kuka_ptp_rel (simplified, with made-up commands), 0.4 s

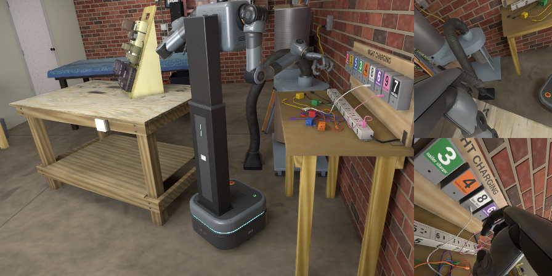R joints -10 1 -1 113 -63 -99 59, 364 -436 1082, -24 -43 -87, 21 -90 39, 14, tips 17 25 107, 26 68 109, 6 44 75, -13 40 67. L joints -44 31 64 132 87 -101 -34, 182 522 1161, -21 -4 -98, -92 34 18, 71, tips 17 13 122, 29 -104 124, 6 -44 75, -13 -40 67. Torso joints 856. Base. Camera -1113 -1315 1438, 55 74 -39, 78 -62 -8

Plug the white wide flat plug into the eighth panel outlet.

R: PTP_REL {A1 -12.63, A2 3.46, A3 -6.30, A4 8.96, A5 19.31, A6 3.47, A7 27.46}
R: GRIP(14.4)
L: PTP_REL {A1 0.06, A2 0.09, A3 -0.08, A4 -0.25, A5 -0.04, A6 0.03, A7 -0.12}
